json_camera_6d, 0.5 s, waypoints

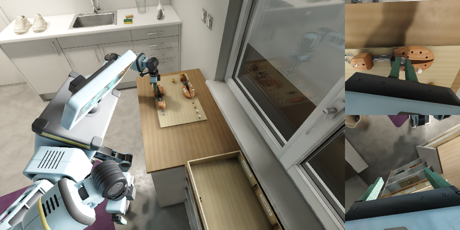R -159 303 607, 3 67 74, 4 -74 67, 110. L -131 -208 1339, 2 67 74, 6 -74 67, 14. Base. Camera 945, -2 -67 -74
{"right": {"position": [-0.159, 0.303, 0.607], "rotation": [-0.999, -0.014, 0.049, 0.043, -0.744, 0.667], "gripper": 0.110}, "left": {"position": [-0.131, -0.208, 1.339], "rotation": [-0.998, -0.027, 0.053, 0.055, -0.743, 0.667], "gripper": 0.014}, "base": [0.000, 0.000, 0.000]}

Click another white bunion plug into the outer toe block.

{"right": {"position": [-0.159, 0.303, 0.607], "rotation": [-0.999, -0.014, 0.049, 0.043, -0.744, 0.667], "gripper": 0.110}, "left": {"position": [-0.136, -0.204, 1.345], "rotation": [-0.998, -0.029, 0.051, 0.056, -0.744, 0.666], "gripper": 0.000}, "base": [0.000, 0.000, 0.000]}
